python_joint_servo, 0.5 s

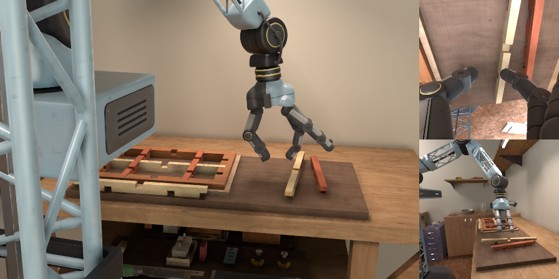R joints -11 58 -34 96 36 34 49, 743 -202 936, 0 -16 -99, 4 -99 16, 36, tips 0 -30 176, 30 119 162, 0 29 178, -30 124 157. Torso joints 668. Base. Camera -465 -375 1308, 93 26 -27, 28 -96 1
arm.servo_j([-0.185, 1.016, -0.588, 1.677, 0.623, 0.595, 0.852])
arm.gripper.move(0.036)
arm.move_thumb(0.000, -0.030, 0.176)
arm.move_index(0.030, 0.119, 0.162)
arm.move_middle(0.000, 0.029, 0.178)
arm.move_ring(-0.030, 0.124, 0.157)
torso.move(0.668)
base.move(0.000, 0.000, 0.000)

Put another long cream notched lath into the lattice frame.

arm.servo_j([-0.118, 1.058, -0.583, 1.617, 0.621, 0.603, 0.833])
arm.gripper.move(0.037)
arm.move_thumb(0.000, -0.031, 0.175)
arm.move_index(0.030, 0.121, 0.159)
